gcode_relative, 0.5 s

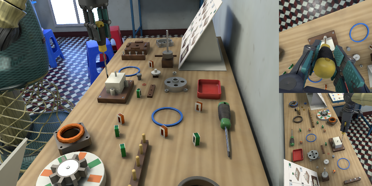R 535 -573 218, 1 -1 -100, 83 56 0, 31. Camera 562 -1341 423, 10 86 -51, 98 -16 -8

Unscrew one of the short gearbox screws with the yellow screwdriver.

G91 G1 X3.7 Y-0.5 Z0.2 A0.3 B0.1 C-61.1 S21.3
